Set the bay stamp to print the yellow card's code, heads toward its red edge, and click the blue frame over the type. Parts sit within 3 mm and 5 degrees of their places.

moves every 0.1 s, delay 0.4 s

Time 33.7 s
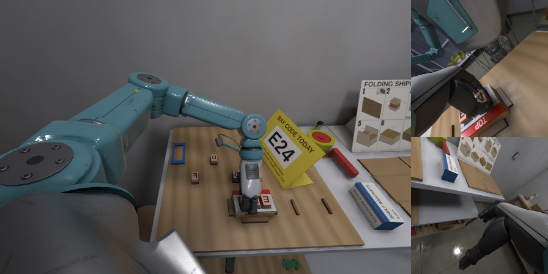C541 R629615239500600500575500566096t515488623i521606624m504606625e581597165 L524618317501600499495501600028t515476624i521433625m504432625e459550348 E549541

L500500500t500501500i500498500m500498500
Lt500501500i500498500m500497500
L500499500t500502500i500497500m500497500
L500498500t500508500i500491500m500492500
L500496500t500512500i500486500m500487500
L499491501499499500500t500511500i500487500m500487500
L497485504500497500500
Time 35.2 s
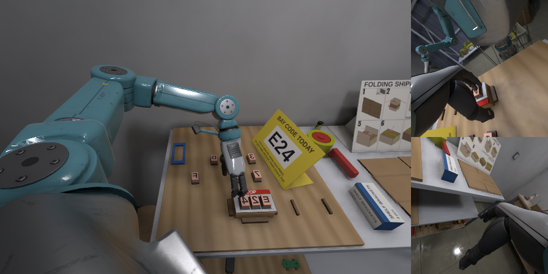C541 R629615239500600500575500566096t515488623i521606624m504606625e581597165 L509610332501600500456501590063t515492625i521414626m504414625e434544345 E549541

L458505545500466500500
L458507546501467500500
L458510545500467501500
L460513543500468501500
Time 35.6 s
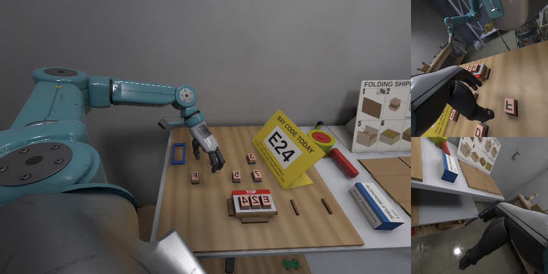C541 R629615239500600500575500566096t515488623i521606624m504606625e581597165 L489610354501600499415501552063t515492625i521414626m504414625e414542336 E549541

L466518536500473500500
L474522527501480500500
L486522515501489501500
L496519505
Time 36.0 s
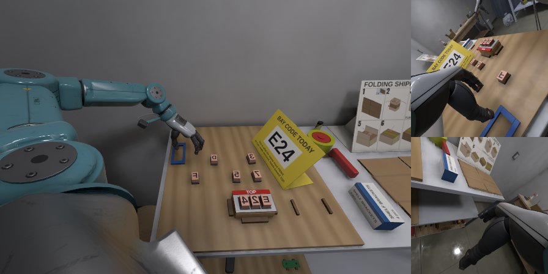C541 R629615239500600500575500566096t515488623i521606624m504606625e581597165 L473614370501600499401501512063t515492625i521414626m504414625e405540329 E549541

L500514500
L500509500
L500505500
hold
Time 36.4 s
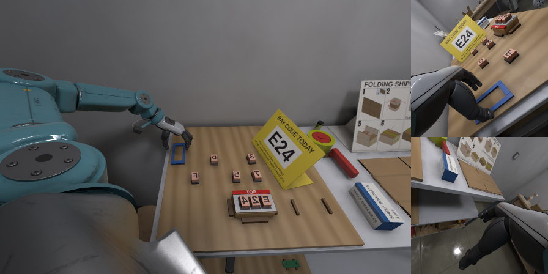C541 R629615239500600500575500566096t515488623i521606624m504606625e581597165 L466623378501600499400501493063t515492625i521414626m504414625e405540329 E549541

hold
hold
L502502500
L503504500
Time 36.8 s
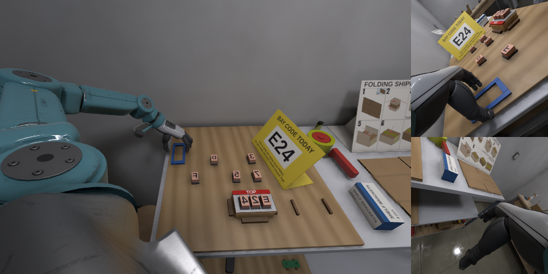C541 R629615239500600500575500566096t515488623i521606624m504606625e581597165 L466625378501600500400500494063t515492625i521414626m504414625e406541330 E549541

L502508500
L500510500
L500508500
L501504500
hold
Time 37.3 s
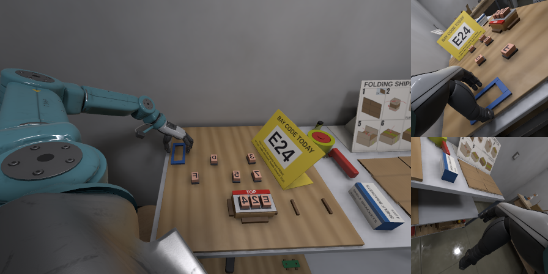C541 R629615239500600500575500566096t515488623i521606624m504606625e581597165 L467627378501600500400500494063t515492625i521414626m504414625e407541331 E549541

L500502500500501500500
Lm501499500
Li500499499
hold
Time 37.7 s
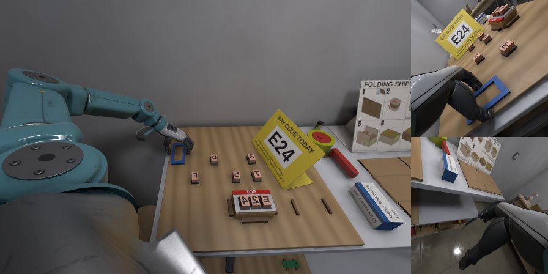C541 R629615239500600500575500566096t515488623i521606624m504606625e581597165 L467629378501600500400501494062t515492625i521415626m504415625e408542331 E549541

Lt500495500i500504500m500505500
Li500506501
hold
Lt501500500i500505500m500505500
Li500504500m500505500
Lm500505500
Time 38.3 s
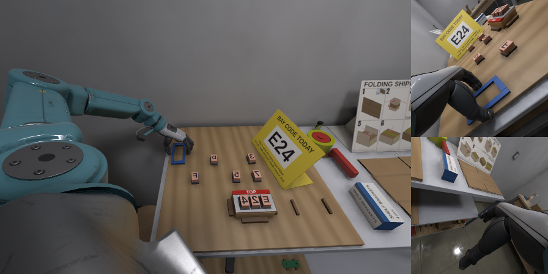C541 R629616239500600500575500566096t515488623i521606624m504606625e581597165 L467629378501600500400501494059t515491625i521416625m504417625e408542332 E549541

Li500505500m500505500
Lm500499500
hold
Li500505500
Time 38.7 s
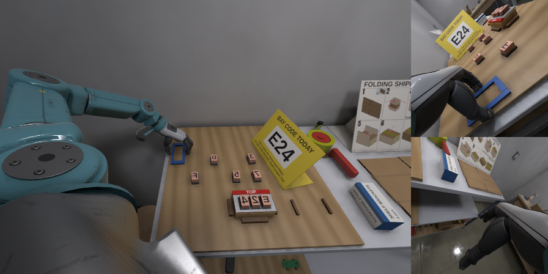C541 R629616239500600500575500566096t515488623i521606624m504606625e581597165 L467629378501600500400501494057t515492624i521417626m504422625e408542332 E549541

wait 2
Li500505500
Li500505500
Li500506500
hold
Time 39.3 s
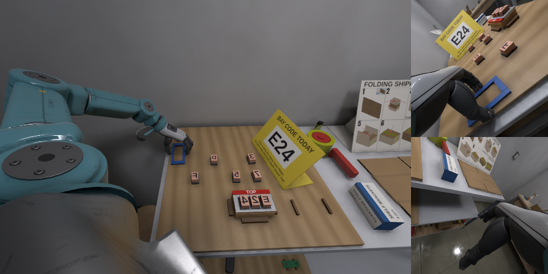C541 R629616239500600500575500566096t515488623i521606624m504606625e581597165 L467629378502600500400502494056t516492624i521421626m504421625e408542332 E549541

hold
Li500507499
hold
Li500501499
Lt500494500i500503500m500501500
Lt500492500i500504500m500502500
L499500500i500505500
L500498499500500500500i500506499m500502499
L501492499t500493499i500507499m500503499
L502485498500501500500i500506499
L508478493500506499500m500502500
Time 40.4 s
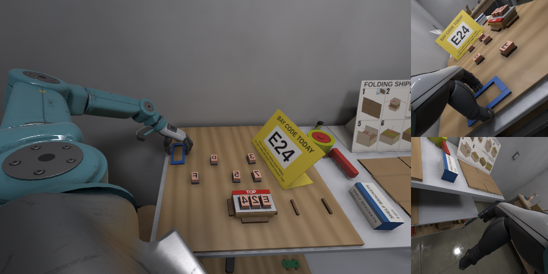C541 R629615239500600500575500566096t515488623i521606624m504606625e581597165 L467629378501600500400501494053t515490625i521422626m504422625e408542331 E549541

L517471484500513499500
L527470475499519499500
L534473468499524498500
L539479465498527498500
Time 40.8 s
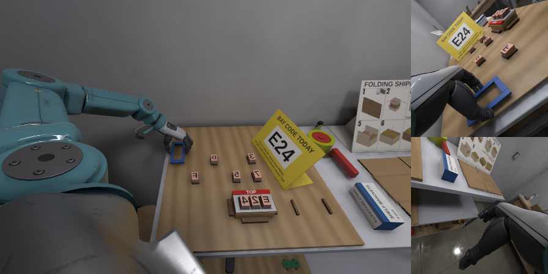C541 R629615239500600500575500566096t515488623i521606624m504606625e581597165 L468625377501600500400501496052t515490624i521424625m504423625e406541330 E549541

L541484463498528498500
L541487463497529498500
L541489462497529498500e530505521
L541492462497529498500e537502522
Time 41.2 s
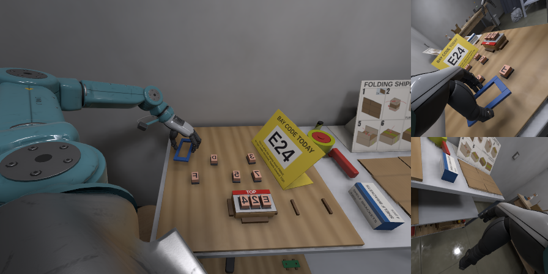C541 R629615239500600500575500566096t515488623i521606624m504606625e581597165 L480613366504600499403504525052t515490624i521424625m504423625e408541332 E549541

L541494463497529498500
L541496463497529499500t502492500
L542497462497528500500
L542499462497528500500
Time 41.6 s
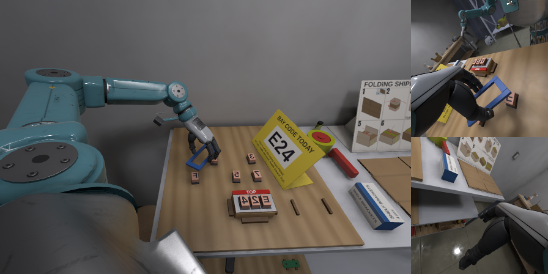C541 R629615239500600500575500566096t515488623i521606624m504606625e581597165 L497608350504600493422508563052t515490624i521424625m504423625e421542340 E549541

L542500462497529499500e563506509
L539502465497526499500e562503504
L533503470498522500500
L523506478499516500500
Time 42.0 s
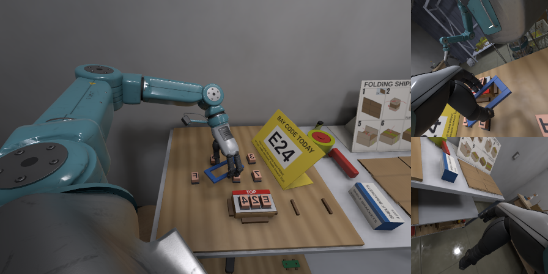C541 R629615239500600500575500566096t515488623i521606624m504606625e581597165 L515606334501599488455511589052t516490624i521423625m504423625e443545348 E549541

L513510487499510500500
L506512495
L502510499
L500506500t500493500
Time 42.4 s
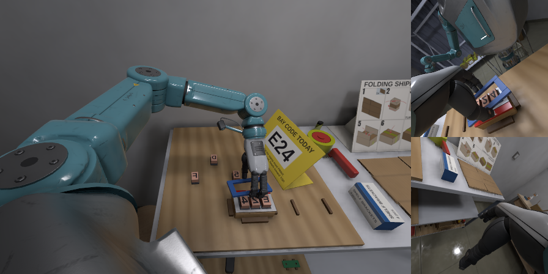C541 R629615239500600500575500566096t515488623i521606624m504606625e581597165 L530607320497599485489515598052t516490624i521423625m504423625e466547348 E549541

hold
hold
hold
L500501501501501500500
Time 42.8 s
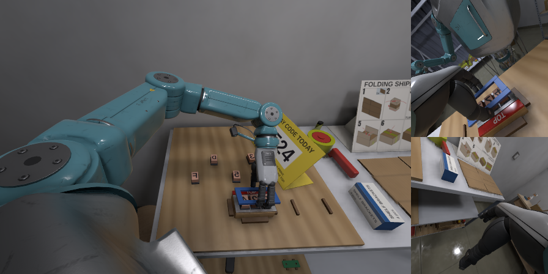C541 R629615239500600500575500566096t515488623i521606624m504606625e581597165 L532611318496599484495516599052t516490624i521423625m504423625e470549347 E549541

L501503501501503500500
L501504500501503500500
L500505500
L499505500
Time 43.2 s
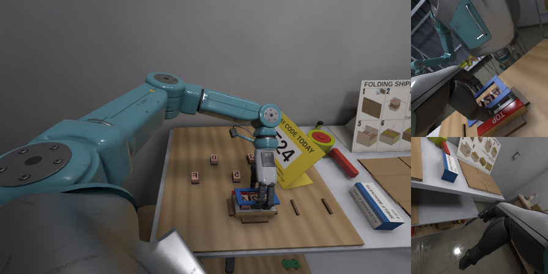C541 R629615239500600500575500566096t515488623i521606624m504606625e581597165 L532612318496599485496515599052t516491624i521424625m504423625e470549347 E549541

L498503500
L497502500500500499500
L497501500500500497500
L498501499500500495500
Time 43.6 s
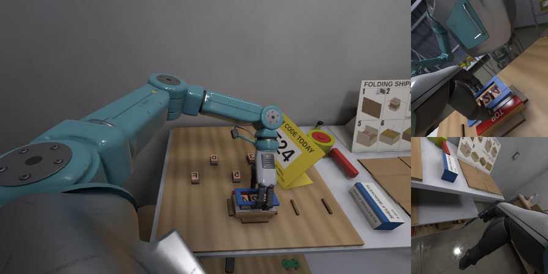C541 R629615239500600500575500566096t515488623i521606624m504606625e581597165 L532614318495599486498514599052t516491624i521424625m504423625e471550347 E549541

L500500498
L501501496501500498500
L501502495506500500500
L500503496510500500500
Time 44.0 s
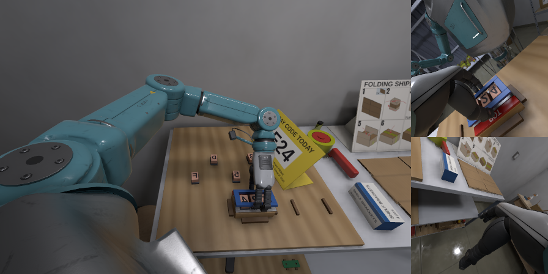C541 R629615239500600500575500566096t515488623i521606624m504606625e581597165 L531614318499599486499514599052t516491624i521424625m504423625e468550347 E549541

L500504499509500500500t499492500
L500505500506500500500
L501505501504500500500
L500505500
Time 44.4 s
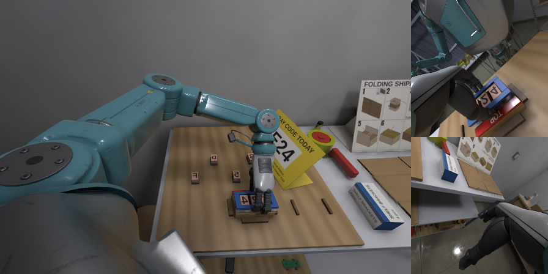C541 R629615239500600500575500566096t515488623i521606624m504606625e581597165 L532615316500600494499506600052t516491624i521424625m504423625e468549348 E549541

L500505500
L500504500e502499500
L500503501e502498500
L500501500
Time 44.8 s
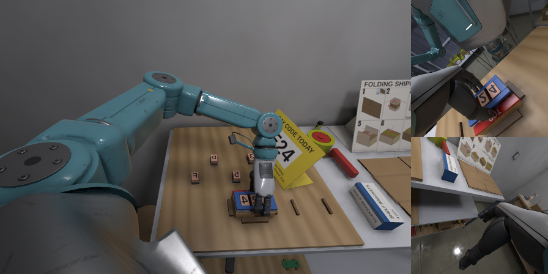C541 R629615239500600500575500566096t515488623i521606624m504606625e581597165 L532617317500600500499500600052t515490625i521423625m504423625e468549348 E549541

hold
hold
Lt501495500i500504500
L500500500t500499500i500501500m500501500
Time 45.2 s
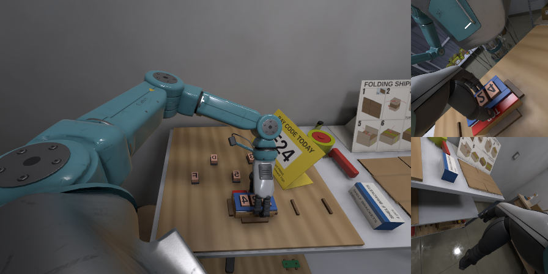C541 R629615239500600500575500566096t515488623i521606624m504606625e581597165 L532618317500600500499500600052t515490625i521423625m504423625e469548348 E549541

L500498501t500501500i500499500m500499500
L500497501t500501500i500499500m500498500
L500495502500498500500t500502500i500498500m500498500
L500494503500496501500m500498500
L500495502t500501500i500499500
Lt500498500i500497500m500497500
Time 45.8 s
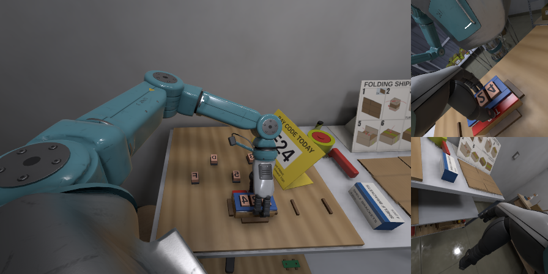C541 R629615239500600500575500566096t515488623i521606624m504606625e581597165 L532618317500600500499500600055t515491625i521422625m504421625e468548348 E549541

Li500496500m500497500
hold
Lt500498500
Lt500495500i500506500m500506500
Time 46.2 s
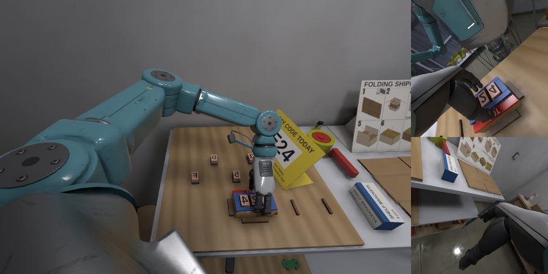C541 R629615239500600500575500566096t515488623i521606624m504606625e581597165 L532616318499600500495500600058t515492625i521420626m504419625e468547348 E549541

L500500499500500499500t500489500i500512500m500512500
Lt500488500i500511500
Lt500494499i500503499m500501499
Lt501478495i499513497m500507498
L500501500t500498500i500501500m500502500
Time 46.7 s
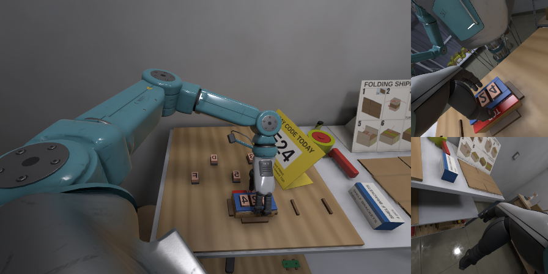C541 R629615239500600500575500566096t515488623i521606624m504606625e581597165 L532616318499600500495500600053t515488625i521420626m504420625e467547348 E549541

Lt500492498i500506499m500503500
L500502499t502482495i500512497m500504499
L500503499t501484496i499511498m500503499
L499504499t501486497m500504499
